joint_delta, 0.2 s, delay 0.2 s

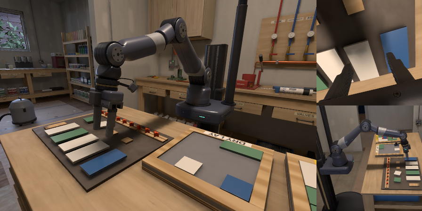R joints 0 61 42 0 66 1, 728 6 87, 19 0 -98, 2 100 1, 61. Torso joints 514. Base. Camera 968 419 290, -75 -61 -27, -63 77 2

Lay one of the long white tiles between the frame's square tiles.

R520519491504481478500 B500500500
